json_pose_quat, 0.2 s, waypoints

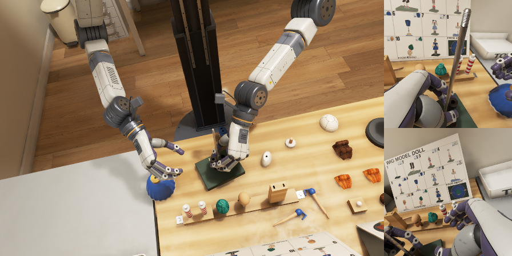R 454 -142 130, 21 79 -58, 97 -25 0, 45, tips 15 17 124, 21 77 126, 4 77 125, -12 78 122, -27 80 109. L 451 -38 76, 1 -67 -74, -100 -5 4, 12, tips 15 -32 125, 25 -58 126, 7 -58 125, -10 -43 57, -22 -41 52. Base. Camera 855 -56 861, -57 -3 -82, 16 97 -15
{"right": {"position": [0.454, -0.142, 0.130], "rotation": [0.280, -0.703, -0.543, -0.365], "gripper": 0.045, "thumb": [0.015, 0.017, 0.124], "index": [0.021, 0.077, 0.126], "middle": [0.004, 0.077, 0.125], "ring": [-0.012, 0.078, 0.122], "little": [-0.027, 0.080, 0.109]}, "left": {"position": [0.451, -0.038, 0.076], "rotation": [0.259, 0.681, -0.639, 0.247], "gripper": 0.012, "thumb": [0.015, -0.032, 0.125], "index": [0.025, -0.058, 0.126], "middle": [0.007, -0.058, 0.125], "ring": [-0.010, -0.043, 0.057], "little": [-0.022, -0.041, 0.052]}, "base": [0.000, 0.000, 0.000]}

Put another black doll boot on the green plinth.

{"right": {"gripper": 0.046}, "left": {"position": [0.451, -0.038, 0.070], "gripper": 0.000, "thumb": [0.016, -0.040, 0.123], "index": [0.023, -0.053, 0.124], "middle": [0.006, -0.055, 0.124]}}
